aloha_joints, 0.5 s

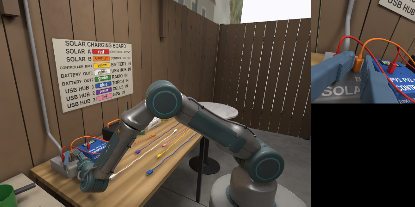R joints -46 50 96 -119 70 -29, 680 373 75, 99 -16 -4, -16 -99 1, 18. Torso joints 26. Base. Camera -72 662 513, 64 -72 -27, -74 -67 0
[-0.795, 0.881, 1.683, -2.085, 1.220, -0.503, 0.20, 0.026, 0.000, 0.000, 0.000]

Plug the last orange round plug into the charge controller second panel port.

[-0.793, 0.684, 1.808, -1.906, 1.148, -0.637, 0.24, 0.026, 0.000, 0.000, 0.000]
